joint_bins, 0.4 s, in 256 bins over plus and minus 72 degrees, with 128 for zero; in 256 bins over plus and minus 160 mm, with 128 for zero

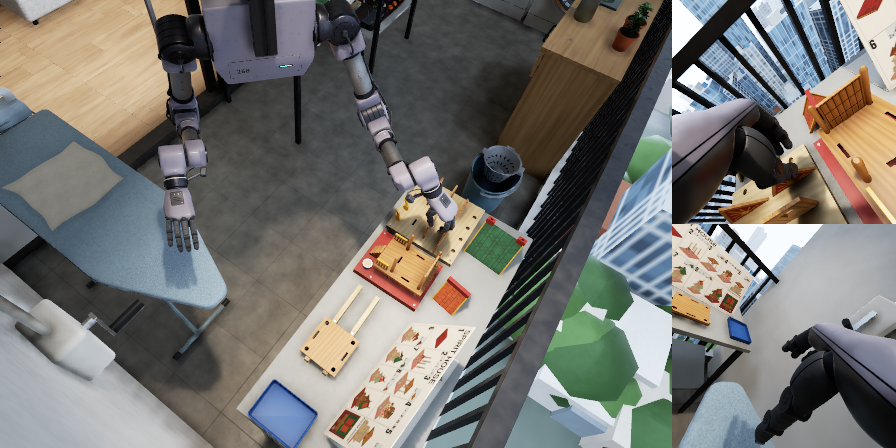R joints -20 8 135 0 -55 1, 418 -301 260, 39 -10 -91, 92 9 39, 96, tips 15 -12 123, 26 105 124, 5 106 125, -16 106 122, -40 102 103. L joints 6 21 94 -4 -70 42, 504 462 162, 2 2 -100, -78 -62 -3, 19, tips 15 -30 125, 22 -64 125, 5 -63 125, -11 -40 66, -27 -38 59. Torso joints 619. Base. Camera 1121 -120 1381, -49 18 -85, 26 97 6

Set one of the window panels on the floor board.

128 128 128 128 128 128 255 128 128 128 128 128 128 128 128 128 128 128 128 128 128 128 109 139 127 134 143 140 51 128 128 128 128 128 128 128 128 128 128 128 128 128 128 128 128 128 128 128
